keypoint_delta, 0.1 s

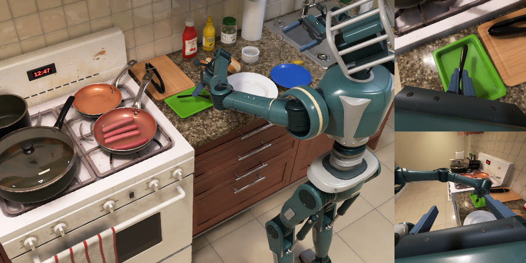R 409 1008 1583, -87 31 -39, -45 -16 88, 110. L 14 1292 1580, -54 82 -19, -2 21 98, 8. Camera 2272, 1 69 72, 100 -2 0

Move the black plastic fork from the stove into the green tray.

R500500500 L493507502500498492500502507
